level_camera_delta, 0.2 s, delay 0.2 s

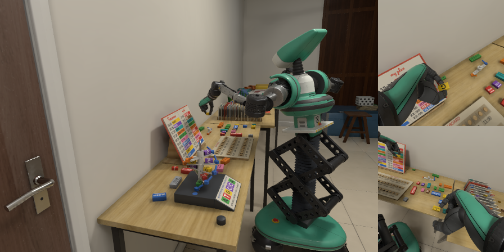R 626 249 1828, -17 90 -41, -92 0 38, 25, tips 15 19 124, 15 74 125, 7 43 74, -10 40 66, -21 39 60. L 109 311 1522, 16 94 31, 87 1 -49, 6, tips 15 -32 124, 16 -60 125, 7 -46 63, -10 -43 56, -22 -42 51. Base. Camera 519, -1 25 97, 100 4 0

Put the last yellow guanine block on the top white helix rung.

R500500500500500500501t500500500i500499500m500500500r500500500l500500500 L500500500500500500494t501490497i502510497m500500500r500501500l500500500 B491531548
